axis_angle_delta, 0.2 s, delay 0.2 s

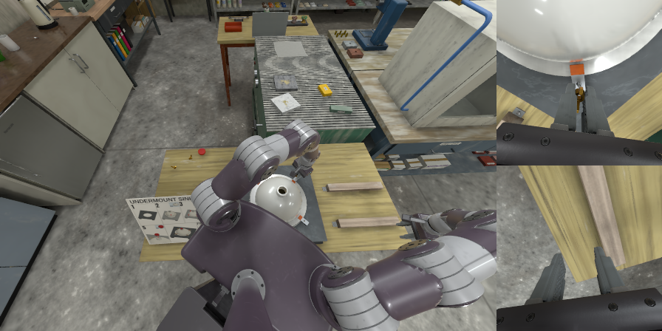R 480 -470 154, 0 1 -100, 89 45 0, 42. L 493 40 107, 0 1 -100, 41 91 1, 13. Base. Head 34 60. Camera -1 34 941, 41 28 -87, 56 -83 0

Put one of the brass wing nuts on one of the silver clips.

right position: 0.0 0.1 0.0
left position: 0.1 -0.1 -1.5; rotation: -0.87 -0.49 -0.01 0.3; gripper: 0.0
base: 0.0 0.0 0.0
head: -0.1 0.0
